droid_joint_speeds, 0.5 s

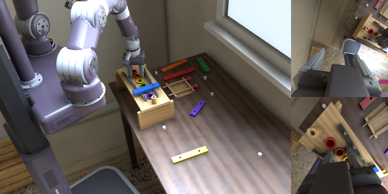R joints -37 55 27 72 0 26 -8, 419 79 851, 1 0 -100, 71 -70 0, 44. L joints 23 5 28 113 0 34 -24, 345 313 1063, 0 0 -100, 0 -100 0, 94. Torso joints 793. Base. Camera -196 -965 1743, 40 64 -65, 80 -60 -10

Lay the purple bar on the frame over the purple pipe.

[0.00, -0.06, 0.00, 0.04, 0.00, 0.02, 0.00, 0.53, 0.00, 0.00, 0.00, 0.00, 0.00, 0.00, 0.00, 0.00, 0.000, 0.000, 0.000, 0.000]
